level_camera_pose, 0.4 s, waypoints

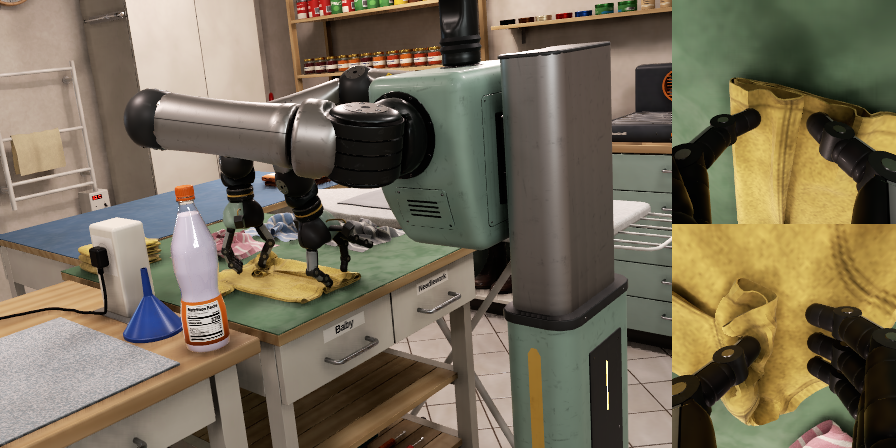R -245 456 1578, 0 100 0, -100 0 -9, 35, tips 0 -27 145, 23 24 147, 0 25 147, -23 25 147. L -50 457 1441, 24 94 25, -64 35 -69, 34, tips 0 26 145, 23 -98 134, 0 -25 147, -23 -102 130. Base. Camera 1347, -2 24 97, 99 10 0
R439614644500600500400500491035t500500500i500500500m500500500r500500500 L488614610524594525436535431034t500500500i500500500m500500500r500500500 B500500500

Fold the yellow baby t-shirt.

R436612643500600500400500491034 L485613608524594524435534432034t500501500i500495495r500499499
